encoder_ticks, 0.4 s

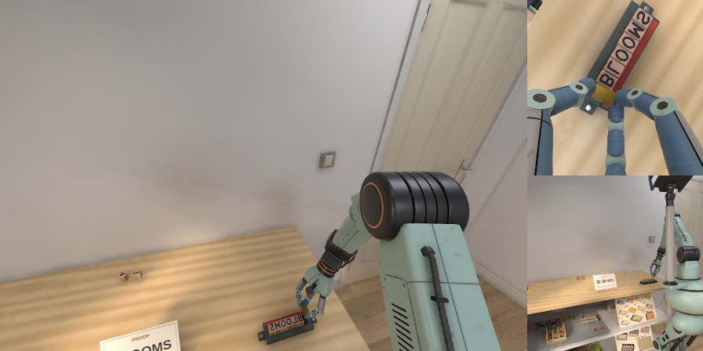R joints 19 32 113 35 47 -51, 388 -40 883, -9 44 -90, 99 8 -7, 16, tips 0 -31 148, 6 5 145, -7 5 146. Torso joints 285. Base. Camera 60 187 1566, 86 -22 -46, -25 -97 0
2264,2415,3339,2443,2588,1469,16,0,-31,148,6,5,145,-7,5,146,285,0,0,2048

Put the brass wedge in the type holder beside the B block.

2275,2417,3346,2456,2586,1471,1,0,-21,145,0,-1,141,-1,0,142,285,0,0,2048
